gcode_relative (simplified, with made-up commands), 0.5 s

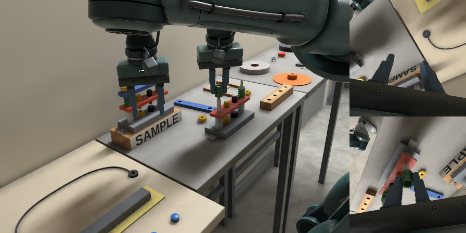R 378 71 143, 10 -10 -99, 71 71 0, 21. L 430 289 152, 0 0 -100, 71 71 0, 51. Base. Camera -59 717 456, 61 -65 -45, -75 -66 -7

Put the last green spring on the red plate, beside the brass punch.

T1 G91 G1 X-0.3 Y-0.2 Z-45.5 A0.0 B0.0 C0.0 S0.0
